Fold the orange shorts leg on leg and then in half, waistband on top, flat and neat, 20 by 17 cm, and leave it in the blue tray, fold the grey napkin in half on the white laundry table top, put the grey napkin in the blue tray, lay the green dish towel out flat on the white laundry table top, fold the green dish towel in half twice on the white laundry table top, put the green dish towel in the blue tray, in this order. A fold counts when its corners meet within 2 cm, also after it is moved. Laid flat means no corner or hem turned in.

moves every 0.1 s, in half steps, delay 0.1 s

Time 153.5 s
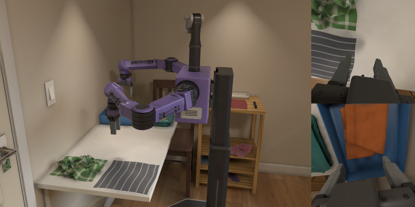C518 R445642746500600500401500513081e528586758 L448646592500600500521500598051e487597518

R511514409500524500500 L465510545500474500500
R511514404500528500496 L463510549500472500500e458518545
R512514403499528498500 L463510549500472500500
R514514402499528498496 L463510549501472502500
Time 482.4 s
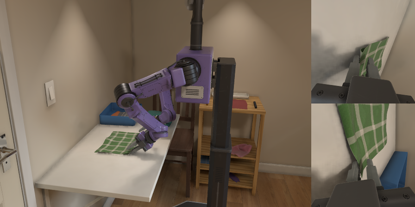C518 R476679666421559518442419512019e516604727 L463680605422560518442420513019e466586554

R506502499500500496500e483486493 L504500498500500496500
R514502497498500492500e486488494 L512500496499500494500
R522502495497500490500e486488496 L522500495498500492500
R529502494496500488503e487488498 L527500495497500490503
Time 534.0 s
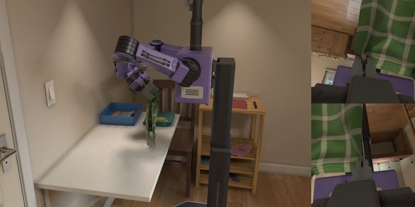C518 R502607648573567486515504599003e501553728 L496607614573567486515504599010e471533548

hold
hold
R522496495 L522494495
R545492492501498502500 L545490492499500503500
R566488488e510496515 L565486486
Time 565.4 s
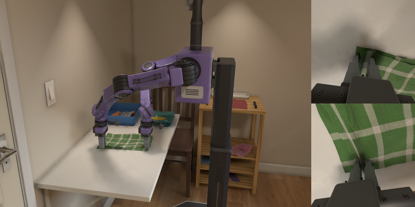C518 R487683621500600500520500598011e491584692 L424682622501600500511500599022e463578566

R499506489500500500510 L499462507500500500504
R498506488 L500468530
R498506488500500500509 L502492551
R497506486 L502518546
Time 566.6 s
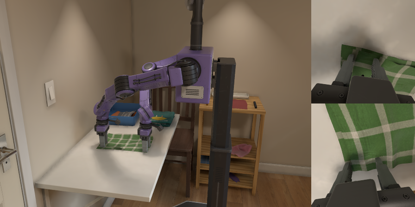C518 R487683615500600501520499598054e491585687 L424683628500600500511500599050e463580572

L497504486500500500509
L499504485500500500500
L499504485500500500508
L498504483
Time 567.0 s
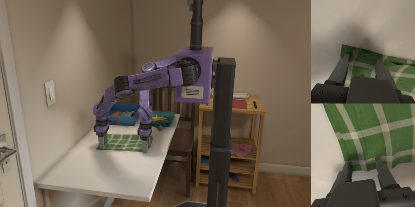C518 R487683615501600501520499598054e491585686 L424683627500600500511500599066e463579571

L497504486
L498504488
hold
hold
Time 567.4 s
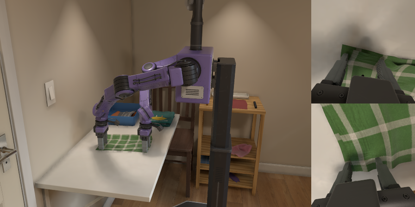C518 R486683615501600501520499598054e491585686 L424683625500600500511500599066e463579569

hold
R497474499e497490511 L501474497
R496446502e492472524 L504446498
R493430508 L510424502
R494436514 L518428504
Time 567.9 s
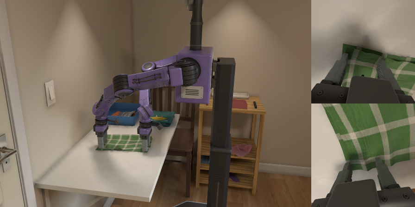C518 R486680615500600500520500598054e491584688 L424680624500600500511500599066e462576567

R497460511 L518450504
R499480507
hold
hold
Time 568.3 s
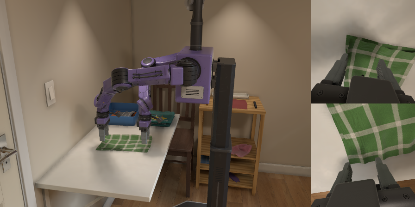C518 R486671617500600500520500598054e489578691 L426670625500600500511500599066e461569564

hold
R507524474504496498476
R513548452506492499500e510542438
R513562452
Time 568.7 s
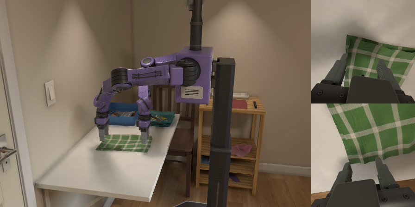C518 R485672616501600500520499598054e489578690 L426670625500600500511500599066e461569564

R507556471
R501544493500498500500
R500532500
R499520503
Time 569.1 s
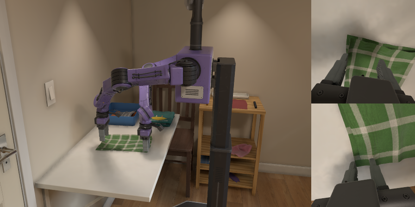C518 R487681610501600503516497599030e491585682 L426670624500600500511500599066e461569564

R502510499500500500497
R501506497
R500506496500500500492
R500506496
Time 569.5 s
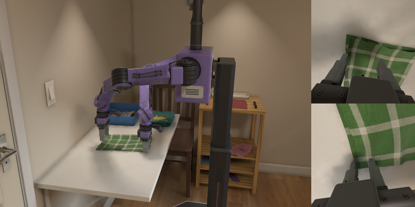C518 R487683610501600503516497599027e492586681 L426670625500600500511500599066e461569564

R500506496500500500497
R500506496
R499506494
hold
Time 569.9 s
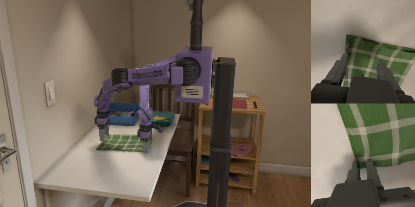C518 R487683610501600503516496599019e492586680 L426670625500600500511500599066e461569564

R500504496
R501492497
R502474499497500499505e495490512
R501450502e490476519
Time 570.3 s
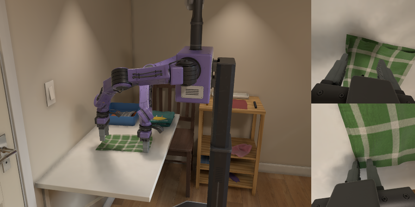C518 R487683609501600504516496599019e492586680 L426670625500600500511500599066e461569564

R500436504e488466524
R500450504
hold
R500492500
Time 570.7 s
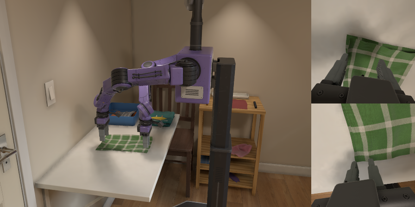C518 R487674609501600502516498599024e490581683 L426670625500600500511500599066e461569564

hold
L500500500
L504500498500500500482
L522506486
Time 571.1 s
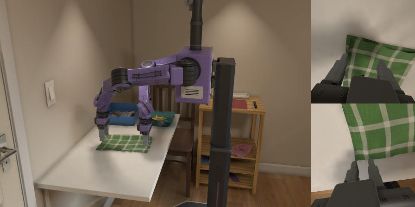C518 R487673609501600502516497599024e490581683 L426670625500600500511500599066e461569564

L541514471500500500469
L558520460
L564522455500500500496
L561530452500502500500
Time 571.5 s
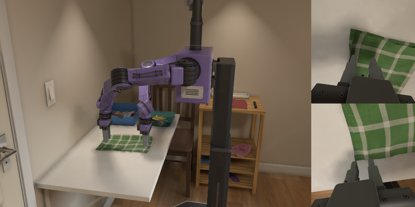C518 R487673609501600502516497599024e490581683 L431672621500600500511500599030e462568560

L553538454500504500500
L534532466
L518518482
hold
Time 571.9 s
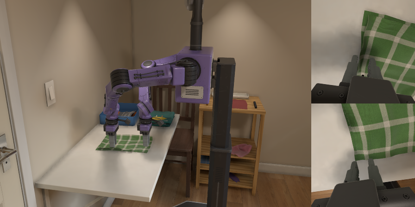C518 R487673609501600502516497599024e490581683 L441677613500600500513500599026e463569553

L502500499
hold
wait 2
R501498524500484500505 L497496499500492500505
R503496548500468500511 L496492497500482500510
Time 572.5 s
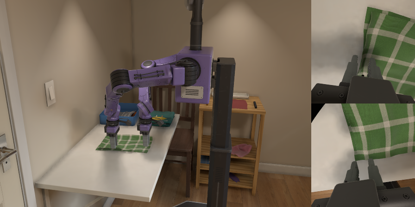C518 R487673609501600502516497599024e490581683 L441678613500600500513500599026e463569552

R505494570500456500500e499490566 L496488497500474500500
R505492574497452499505 L496486497500472500505
R505492574497452499500 L498486496500474500500
R504492572497452499505 L497486495500474500505
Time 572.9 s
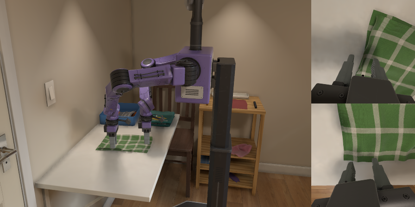C518 R488672619501600502495498600040e490579692 L441676612500600500501500600041e463568551

R506492571500452500500e510486571 L497488495500474500500
R506494571500452500505 L495488496500472500504
R506492571500452500500 L495488496500472500500
R503494571499452498500 L496486497500472500500
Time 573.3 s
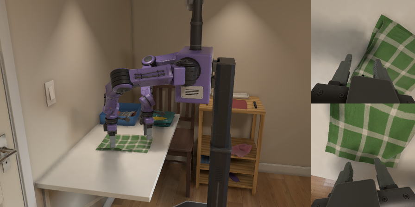C518 R488671631500600501467499594050e491577705 L440674611500600500485500599050e463567550

R488496558499454498500e518490556 L504490500500466500500
R471500544500458500504e515496542 L511494503500460500504
R459502533500460500500e511502526 L516500505500456500500
R454504529500460500500e508498520 L519500506500454500500
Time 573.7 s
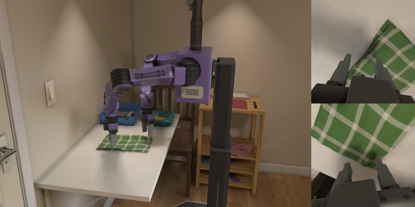C518 R487670641500600500442500582054e494575715 L441672611500600500466500594054e464566548

R451504528500460500500e507504514 L520500508500454500500
R451504528500460500504 L520500508500454500504
R452502530500460500500 L520500508500454500500
R452502530500460500500 L520500508500452500500
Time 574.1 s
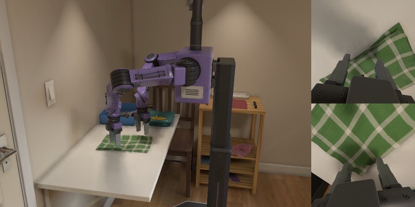C518 R479671646500600500425500566058e496575718 L444672612500600500442500581058e464567548

R454502529501460502500 L520500508500452500500
R454504529501460502504e506504511 L520500508500452500504
R453504527501460502500e507510510 L519500506500454500500
R455504526500462500500 L520500508502454499500
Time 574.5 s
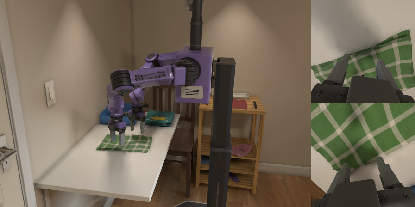C518 R471671651500600500411500546062e497575720 L447672614500600500421500562062e464568548

R462508518500468500500 L518506509502458499500
R473514510500476500500 L518514509500462500500
R479518500500482500500 L518518509500466500500e502526504
R482518496500484500500 L516518510500468500500
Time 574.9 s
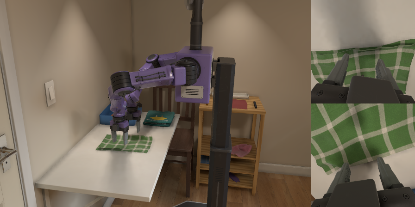C518 R464672655500600500404500528062e497577720 L450673615500600501408500540062e464570547

R482520496500484500500 L516518510500468500500
R483518498501486502500 L515516508500468500500
R488512499501490502500 L512512505500478500500
R495506498 L506506503500488500500
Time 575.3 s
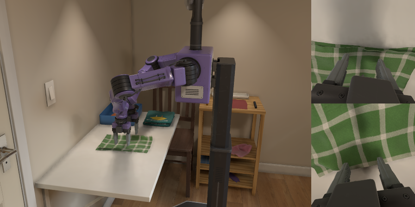C518 R461676654500600501402500519062e497579717 L453676617500600500402500522062e464574548

hold
hold
hold
R497518495 L496516497
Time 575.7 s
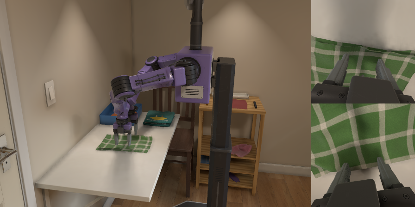C518 R460677654500600501401500516062e496580717 L454677617500600500401500516062e464575548

R493534490 L495530496
R493544490e500534479 L495540496500502500500
R494540497 L496538497
R499528498 L499526498
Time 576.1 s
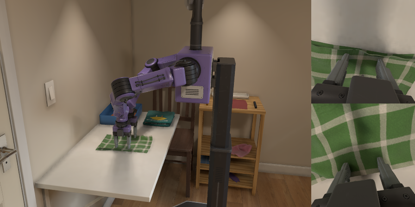C518 R459682653500600501401500516062e496582714 L453682616500600500401500517062e465577549

L500514500
hold
R501512502499500498495 L500512500500500500495
hold
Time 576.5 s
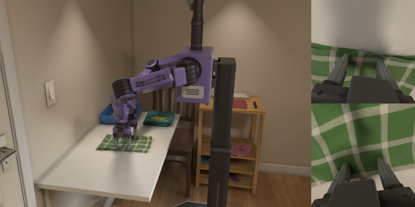C518 R459683653500600501401500516062e496584713 L453683616500600500401500517062e465578550

hold
L497512499502500499500
R501512502500500500500
hold
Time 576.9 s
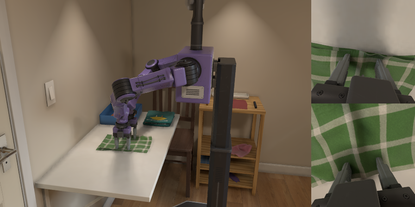C518 R459683653500600501401500516057e496584713 L453683616500600500401500517057e465578550

R499512503500500500496 L500512500500500500496
hold
hold
hold
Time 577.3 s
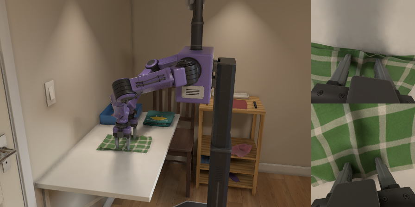C518 R459683653500600501401500516054e496584713 L453683616500600500401500517054e465578550

R497512504500500500495 L497512499502500499495
hold
L497512499
hold
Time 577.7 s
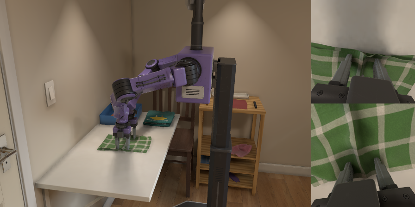C518 R459683653500600500401500516049e496584713 L453683616500600500401500517049e465578550

R498512501500502500496 L497512499500500500496
hold
hold
R499512503500500500500
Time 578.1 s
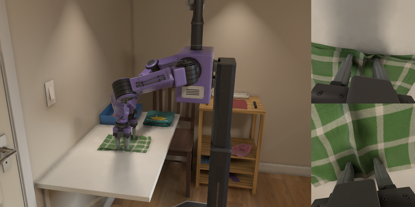C518 R459683653500600500401500517046e496584713 L453683616500600500401500517046e465578550

R499512503500500500495 L497512499502500499495
hold
hold
hold
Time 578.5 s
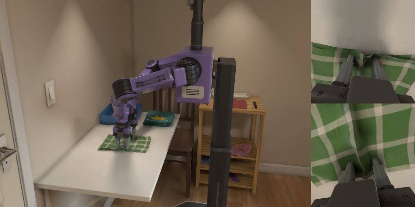C518 R460683653500600500401500517041e496584714 L453683617500600500401500517041e465578550

hold
R496502500 L496502500
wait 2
L498502501500500500500
hold
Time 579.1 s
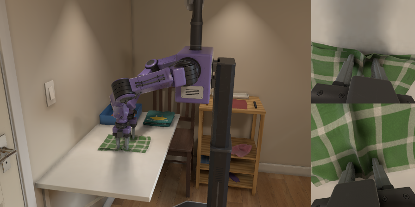C518 R459683653500600500401500517041e496584713 L453683617501600500401501517041e465578550

R500504500500500500496 L498504501500500500497
R501506502 L499508498
R501512502498500501496 L499512498501500502495
hold
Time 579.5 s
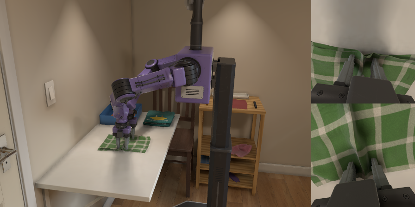C518 R459683653500600500401500517034e496584713 L453683617501600500401501517033e465578550

R501512502500500500495 L499512498500500500496
hold
R499512503499500498496 L497512499500500500495
hold
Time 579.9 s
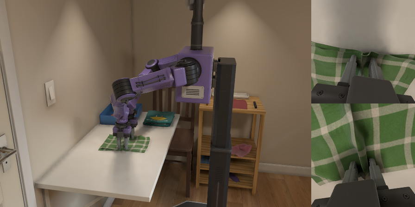C518 R459683652499600500401499517026e496584713 L453683617500600500401500517026e465578550

R499512503500500500495 L499512498500502500496
hold
R499512503502500499495 L497512499500500500495
hold
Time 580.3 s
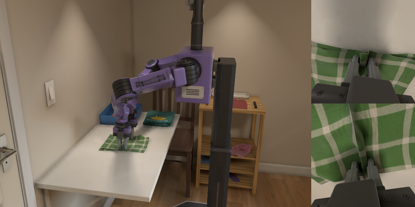C518 R459683652499600500401499517018e496584714 L453683617500600500402500517018e465578550

R497512504499500498491 L496512497500500500491
R497512504499500498491 L496512497500500500491
R499512503499500498495 L496512497500500500494
L496512497500500500494
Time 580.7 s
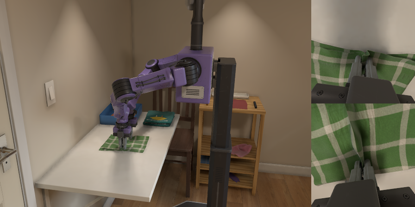C518 R459683652500600499401500517009e496584714 L453683617500600500401500517004e465578551

hold
hold
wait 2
R501512502500500500490
hold
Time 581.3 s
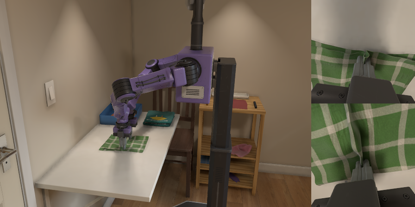C518 R459683652500600500401500517004e496584714 L453683617500600500401500517004e465578551

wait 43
L495510498
hold
hold
R501510502501500497510 L496510497500500500508
R501508502501500497517 L497508499500500500516
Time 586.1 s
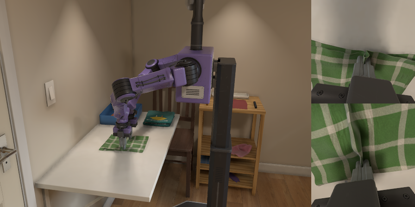C518 R459683652499600500401499517003e496584714 L453683617500600500401500517004e465578551

hold
R499508503500500500508 L499508498500500500508
hold
R501508502500500500509 L499508498500500500509
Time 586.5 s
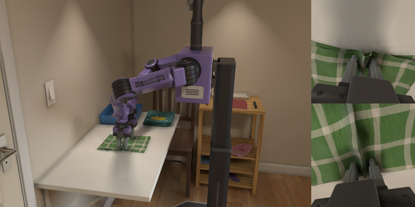C518 R459683652500600500401500517028e496584713 L453683617500600500401500517028e464578551

hold
R501508502499500498508 L499508498502500499508
hold
R501508502500500500508 L502508499500500500508
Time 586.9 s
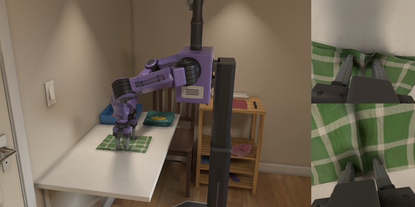C518 R459683652500600500401500517044e496584714 L453683617500600500401500517044e464578551

L502508499500500500500
R501508502500500500507 L502508499500500500507
hold
R501508502500502500506 L501508497500500500506
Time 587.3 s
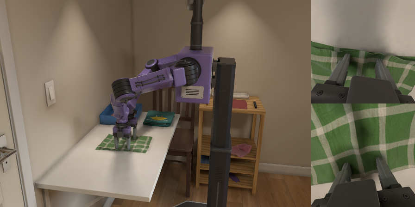C518 R459683653500600500401500517058e496584714 L453683617500600500401500517058e465578550

hold
hold
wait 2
R503506501500500500497 L502506499500500500497
R503490501 L502490499
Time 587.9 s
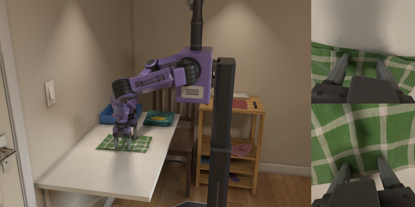C518 R459683653500600500402500517063e496584714 L453683617500600500401500517063e464578551

R510476502500500500490e504490516 L509476500500500500490
R536472499500500500490 L536472495
R568476496500500500487 L571478490500500500489
R594486494 L596486485
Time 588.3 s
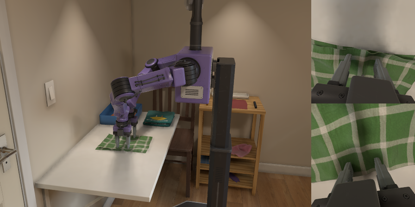C518 R461680653500600500402500517050e497582716 L454680617500600500401500517052e464576549

R598494493e510492524 L601494485
R574510495 L576508489
R547524495 L547524491
R519528497 L520528496
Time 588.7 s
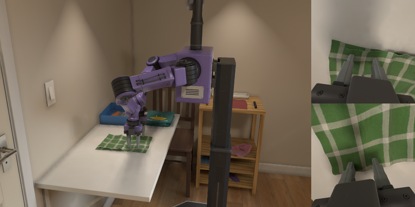C518 R476679652499600500401499517040e498580720 L470679614500600500402500517041e465575546

R506522499 L508524498
R502518499 L502516499
R504514500 L503514501
R520510496 L517508498
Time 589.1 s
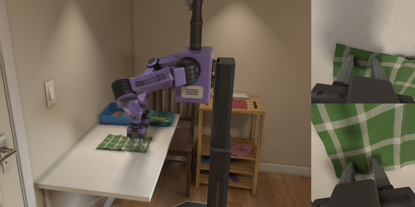C518 R478682651500600500402500517040e498582719 L473683614500600500401500517041e465578547

R540508490e503510501 L537508492
R557508488499502498500e504510503 L553508488502502499500
R563508487e504510503 L558508485
R566508488e504512498 L560508484
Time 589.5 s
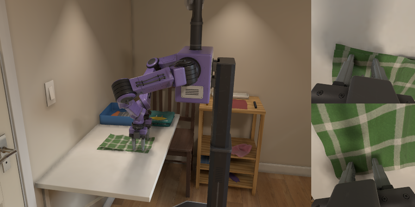C518 R483683650499600499402500517040e499583719 L477683613500600500402500518040e466578546

R565508486502502499500e503514496 L560508484499502498500
R565508486 L560508484
R565508486500504500500 L560508484499502498500
R566508488 L560508484500502500500e506520495
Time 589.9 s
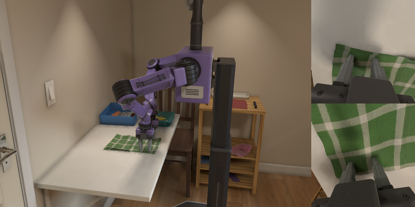C518 R493683648500600500402500519040e499584719 L486683611500600500402500519041e466579546

R566508488499504498500 L560508484500502500500
R566508488 L560508484500502500500
R565508486e503522489 L561508486
R565508486502502499500e503524489 L561508486499502498500
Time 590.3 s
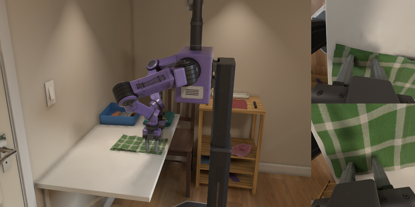C518 R503683646500600499402500521040e499586718 L495683609499600500402499520040e467582545

R563508487 L558508485
R545508492500502500500 L542508489
R527502495 L525502491502502499500
R513476500 L513476495
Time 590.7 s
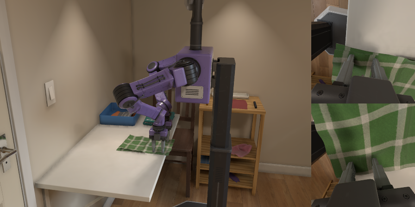C518 R513683643500600500402500521040e499588716 L504683607500600500402500521040e467584546

R509450500e493472508 L507450496
R504448500e493470508 L504448498
R502468499e497482506
Re498494501
